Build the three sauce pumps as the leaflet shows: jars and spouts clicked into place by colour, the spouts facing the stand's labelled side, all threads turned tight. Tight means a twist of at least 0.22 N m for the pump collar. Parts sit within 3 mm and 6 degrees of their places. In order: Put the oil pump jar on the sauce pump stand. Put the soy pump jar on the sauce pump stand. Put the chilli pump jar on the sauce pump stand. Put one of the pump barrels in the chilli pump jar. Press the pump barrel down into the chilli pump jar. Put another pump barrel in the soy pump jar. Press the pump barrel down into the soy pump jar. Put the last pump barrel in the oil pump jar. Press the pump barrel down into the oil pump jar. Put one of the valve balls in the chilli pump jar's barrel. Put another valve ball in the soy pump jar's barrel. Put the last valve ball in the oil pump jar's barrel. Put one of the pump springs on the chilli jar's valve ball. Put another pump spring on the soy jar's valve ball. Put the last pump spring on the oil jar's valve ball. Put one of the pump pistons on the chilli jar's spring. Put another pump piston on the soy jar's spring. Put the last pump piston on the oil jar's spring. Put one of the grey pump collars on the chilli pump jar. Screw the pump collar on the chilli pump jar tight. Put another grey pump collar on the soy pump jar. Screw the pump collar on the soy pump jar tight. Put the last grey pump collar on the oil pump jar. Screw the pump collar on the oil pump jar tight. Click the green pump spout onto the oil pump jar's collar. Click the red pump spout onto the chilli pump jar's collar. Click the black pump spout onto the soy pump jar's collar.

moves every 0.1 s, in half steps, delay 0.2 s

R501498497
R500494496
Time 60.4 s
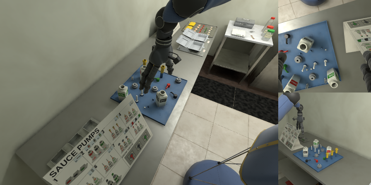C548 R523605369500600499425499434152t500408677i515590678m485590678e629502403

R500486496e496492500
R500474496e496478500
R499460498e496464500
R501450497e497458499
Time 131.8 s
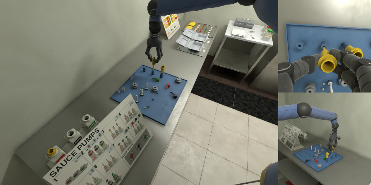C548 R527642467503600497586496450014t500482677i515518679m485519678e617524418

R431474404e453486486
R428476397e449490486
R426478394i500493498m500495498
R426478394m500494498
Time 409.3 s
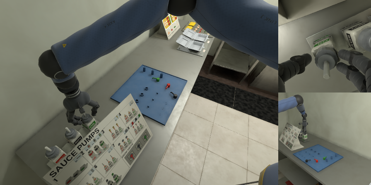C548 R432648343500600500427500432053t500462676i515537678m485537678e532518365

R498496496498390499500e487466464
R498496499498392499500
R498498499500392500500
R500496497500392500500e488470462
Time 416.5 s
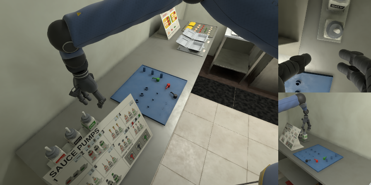C548 R448632358500600500406500533055t500460677i515539678m485538678e552514384

R588524587498444499500e579508561
R588524587498440499500
R589524585498436499500
R589524585500434500500
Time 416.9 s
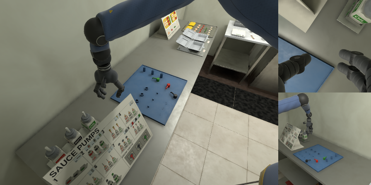C548 R466638376500600499400500493055t500460677i515539678m485538678e570513397

R590524588500432500500e581520548
R590524588500432500500e586538551
R588524587498432499500e582536546
R588524584498434499500e585540543
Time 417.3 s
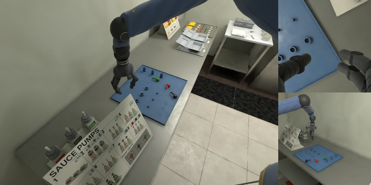C548 R485644395500600498415499448055t500460677i515539678m485538678e589517408

R587524584500434500500e582534536
R589526585500436500500e586540534
R588522587500440500500e584540530
R591524586500442500500e579532524
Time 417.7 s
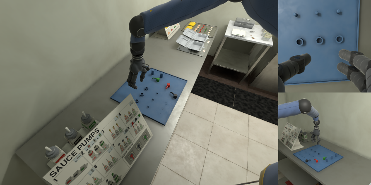C548 R501649411500600497444498417055t500460677i515539678m485538678e603522414

R588524587500444500500e571526518
R585524585500450500500e569536517
R583528581500456500500e566538515
R574526569500466500500e552528510
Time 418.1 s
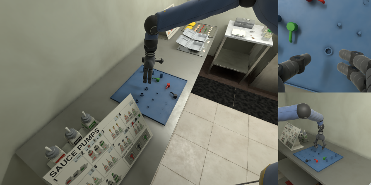C548 R522655432500600497488497401055t500460677i515539678m485538678e624530420

R560522557500474500500e541526507
R542518537502484501500e530530506
R525516523502490501500e514528505
R511510508e505524503
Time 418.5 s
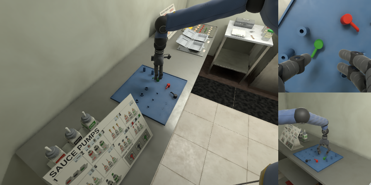C548 R536661446500600496511496401055t500460677i515539678m485538678e634535422

Re499514502
hold
R500494497
hold
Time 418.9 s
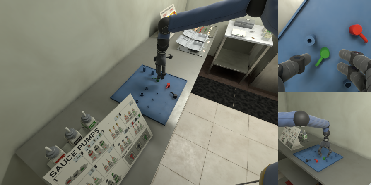C548 R538664449500600497514497401055t500460677i515539678m485538678e636537423

hold
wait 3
R500508497t500506500i500494500m500494500
R500522500500498500500t500501500i500499500m500499500
R500536500t500508498i500494499m500494499
